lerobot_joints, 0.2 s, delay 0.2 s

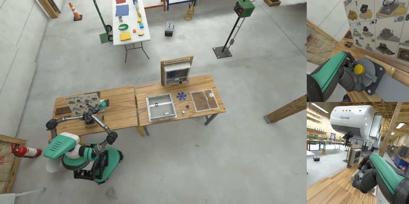R joints 143 53 -88 99 44 -99 91, 598 -324 423, 66 -18 -73, 38 -76 53, 8, tips 18 31 106, 18 64 108, 6 44 74, -9 41 66, -21 39 60. L joints 147 6 -117 92 113 -103 145, 481 28 130, 1 -1 -100, -26 -97 1, 26, tips 17 -18 106, 16 -76 108, 6 -43 74, -10 -40 66, -22 -39 60. Torso joints 154. Base. Camera -25 -989 1757, 44 10 -89, 10 -99 -7
{"right_j1.pos": 143.2, "right_j2.pos": 53.0, "right_j3.pos": -87.9, "right_j4.pos": 99.3, "right_j5.pos": 43.6, "right_j6.pos": -99.2, "right_j7.pos": 90.6, "right_grip.pos": 9, "right_thumb_x.pos": 17.6, "right_thumb_y.pos": 30.6, "right_thumb_z.pos": 106.5, "right_index_x.pos": 17.7, "right_index_y.pos": 63.9, "right_index_z.pos": 107.8, "right_middle_x.pos": 6.4, "right_middle_y.pos": 43.8, "right_middle_z.pos": 73.8, "right_ring_x.pos": -9.4, "right_ring_y.pos": 40.5, "right_ring_z.pos": 66.4, "right_little_x.pos": -21.1, "right_little_y.pos": 39.3, "right_little_z.pos": 59.7, "left_j1.pos": 147.3, "left_j2.pos": 5.8, "left_j3.pos": -116.6, "left_j4.pos": 92.2, "left_j5.pos": 112.9, "left_j6.pos": -102.6, "left_j7.pos": 145.1, "left_grip.pos": 27, "left_thumb_x.pos": 16.7, "left_thumb_y.pos": -18.4, "left_thumb_z.pos": 106.1, "left_index_x.pos": 16.1, "left_index_y.pos": -75.6, "left_index_z.pos": 107.8, "left_middle_x.pos": 6.1, "left_middle_y.pos": -43.3, "left_middle_z.pos": 74.4, "left_ring_x.pos": -10.0, "left_ring_y.pos": -39.9, "left_ring_z.pos": 66.1, "left_little_x.pos": -21.8, "left_little_y.pos": -38.8, "left_little_z.pos": 59.6, "t1.pos": 153.9, "forward.pos": 0.0, "left.pos": 0.0, "turn_left.pos": 0.0}

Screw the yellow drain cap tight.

{"right_j1.pos": 143.2, "right_j2.pos": 53.0, "right_j3.pos": -87.9, "right_j4.pos": 99.3, "right_j5.pos": 43.6, "right_j6.pos": -99.2, "right_j7.pos": 90.6, "right_grip.pos": 9, "right_thumb_x.pos": 17.0, "right_thumb_y.pos": 30.8, "right_thumb_z.pos": 106.0, "right_index_x.pos": 17.0, "right_index_y.pos": 63.3, "right_index_z.pos": 108.2, "right_middle_x.pos": 6.2, "right_middle_y.pos": 43.2, "right_middle_z.pos": 73.5, "right_ring_x.pos": -9.5, "right_ring_y.pos": 40.6, "right_ring_z.pos": 66.4, "right_little_x.pos": -20.9, "right_little_y.pos": 39.3, "right_little_z.pos": 59.7, "left_j1.pos": 147.3, "left_j2.pos": 6.2, "left_j3.pos": -116.7, "left_j4.pos": 92.4, "left_j5.pos": 112.6, "left_j6.pos": -102.6, "left_j7.pos": 144.8, "left_grip.pos": 9, "left_thumb_x.pos": 17.7, "left_thumb_y.pos": -29.4, "left_thumb_z.pos": 106.1, "left_index_x.pos": 18.1, "left_index_y.pos": -63.5, "left_index_z.pos": 107.8, "left_middle_x.pos": 6.1, "left_middle_y.pos": -43.3, "left_middle_z.pos": 73.8, "left_ring_x.pos": -9.6, "left_ring_y.pos": -40.4, "left_ring_z.pos": 65.7, "left_little_x.pos": -21.6, "left_little_y.pos": -38.8, "left_little_z.pos": 59.6, "t1.pos": 153.9, "forward.pos": 0.2, "left.pos": 0.0, "turn_left.pos": 0.0}
